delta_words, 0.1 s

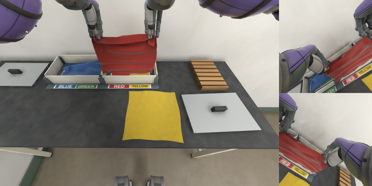R 36 189 383, 0 100 4, -4 -4 100, 0, tips 15 45 121, 22 57 125, 3 55 124, -12 52 122. L -144 188 382, 0 100 5, -4 5 -100, 0, tips 15 -42 123, 19 -56 125, 4 -52 124, -12 -50 122. Base. Head 0 54. Camera 471, 0 81 58, 100 0 0

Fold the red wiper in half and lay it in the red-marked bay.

R down 4 away 21 tipaway 0t505527485i497480491m501491496r500500500 L down 4 away 21 tipaway 0t504469483i501522490m501507496r500500500 B500500500
